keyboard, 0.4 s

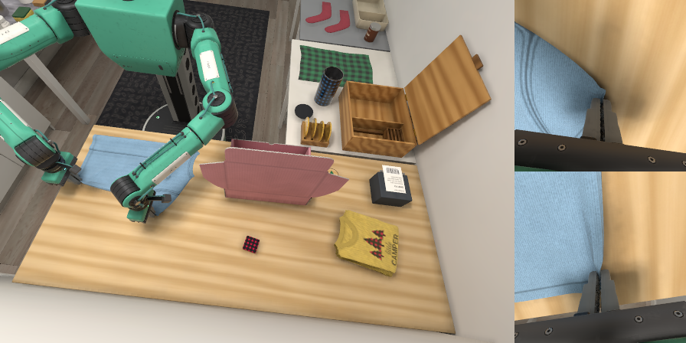R -625 873 387, 0 100 0, -11 0 -99, 4. L -325 874 264, 0 100 0, -12 0 -99, 2. Base. Camera 888, 6 89 46, 100 -7 0

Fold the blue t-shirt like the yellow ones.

R> r14 w2 k2 z2 L> d1 r24 w4 k1 x2
